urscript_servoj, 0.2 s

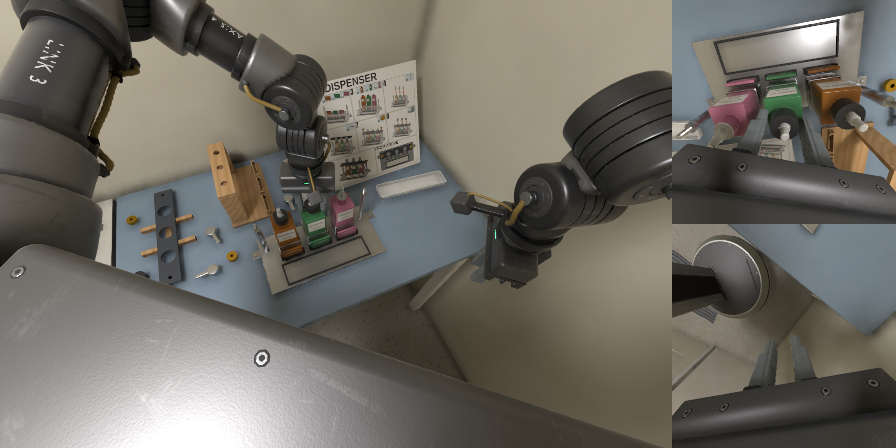R joints 119 20 -120 139 -57 4 116, 361 -164 235, 0 0 -100, 100 -4 0, 20. L joints 107 21 -128 115 -55 2 -164, 463 186 146, 0 0 -100, -30 95 0, 42. Torso joints 795. Base. Camera 116 20 676, 50 15 -85, 29 -96 0
servoj([2.0729, 0.3440, -2.0878, 2.4324, -1.0024, 0.0717, 2.0231]) # right
rq_move(210) # right
servoj([1.8617, 0.3732, -2.2391, 2.0037, -0.9537, 0.0295, -2.8585]) # left
rq_move(158) # left
set_torso([0.795])
set_base([0.000, 0.000, 0.0000])

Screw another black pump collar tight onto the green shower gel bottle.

servoj([1.8545, 0.3785, -2.2268, 2.0026, -0.9657, 0.0269, -2.7353]) # left
set_base([0.000, 0.000, 0.0002])
